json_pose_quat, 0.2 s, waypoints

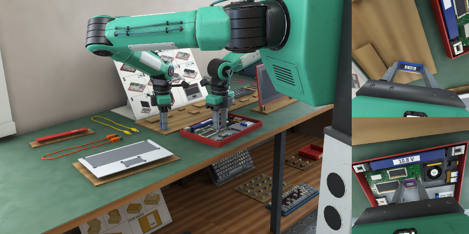R 438 128 25, 0 0 -100, 41 -91 0, 34. L 560 304 18, 0 0 -100, -97 22 0, 66. Base. Camera -861 807 582, 88 -34 -34, -37 -93 -3
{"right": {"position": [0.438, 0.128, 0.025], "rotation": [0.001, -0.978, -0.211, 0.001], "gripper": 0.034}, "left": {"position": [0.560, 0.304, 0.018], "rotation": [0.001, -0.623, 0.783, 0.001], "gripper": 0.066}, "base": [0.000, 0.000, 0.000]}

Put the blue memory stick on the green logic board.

{"right": {"position": [0.438, 0.128, 0.029], "gripper": 0.044}, "left": {"position": [0.559, 0.304, 0.017], "rotation": [0.000, -0.623, 0.782, 0.001], "gripper": 0.061}}
